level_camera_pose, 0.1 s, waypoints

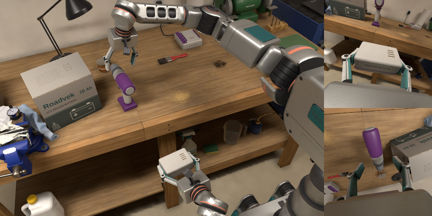R -220 654 933, -25 95 20, -88 -14 -45, 99. L -10 873 582, -41 29 86, 90 -1 43, 113. Camera 886, -5 70 71, 100 7 0
R445664483475595520412486455099 L497718396459529586590499543113

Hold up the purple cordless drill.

R444669485474594521412486454100 L497718396459530586590499544103
